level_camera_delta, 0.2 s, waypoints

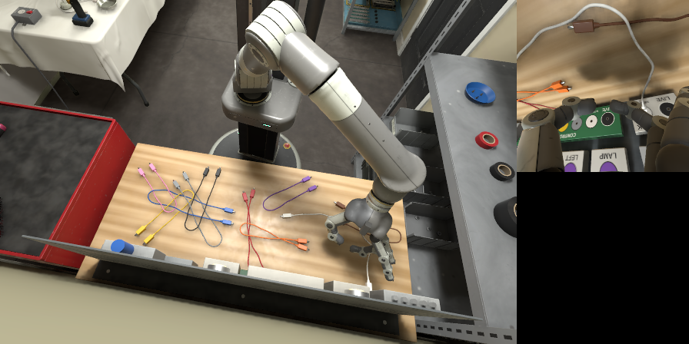R 275 739 145, -20 89 -40, 85 -5 -53, 21, tips 0 -23 157, 30 125 157, 0 21 160, -30 125 157. Base. Camera 1666, 3 89 46, 100 -3 0

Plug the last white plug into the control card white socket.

R465503533503531499500t500500500i500500500m500500500r500500500 B500500500
